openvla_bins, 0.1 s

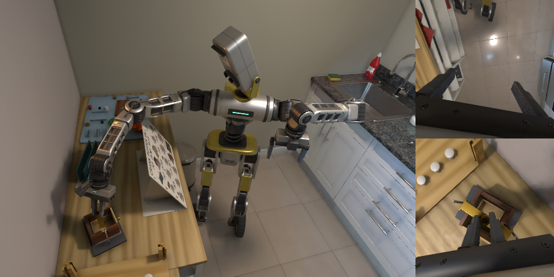R -422 285 1012, -17 93 33, -97 -22 13, 18. L 298 73 1025, -8 75 65, 99 13 -3, 110. Base. Camera 1047, 8 -75 -66

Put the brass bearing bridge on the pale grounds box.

128 130 130 128 126 127 0 128 128 128 128 128 128 255 128 128 128
